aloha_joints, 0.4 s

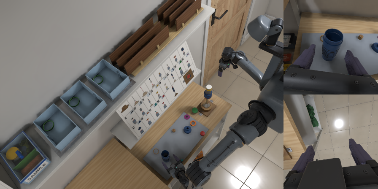R joints 6 -6 15 98 -33 -104 18, 451 -267 123, 0 0 -100, 0 -100 0, 94. L joints 48 76 -141 82 63 3 -93, 333 538 106, 84 -22 -50, -26 -97 0, 78. Torso joints 575. Base. Camera -17 803 1694, 45 -28 -85, -72 -67 -16
[0.837, 1.324, -2.466, 1.426, 1.094, 0.049, -1.621, 0.83, 0.104, -0.110, 0.262, 1.705, -0.576, -1.816, 0.311, 1.00, 0.575, 0.000, 0.000, 0.000]

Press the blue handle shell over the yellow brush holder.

[0.659, 1.256, -2.190, 1.323, 0.988, 0.074, -1.613, 0.83, 0.103, -0.110, 0.261, 1.705, -0.576, -1.815, 0.312, 1.00, 0.576, 0.000, 0.000, 0.000]
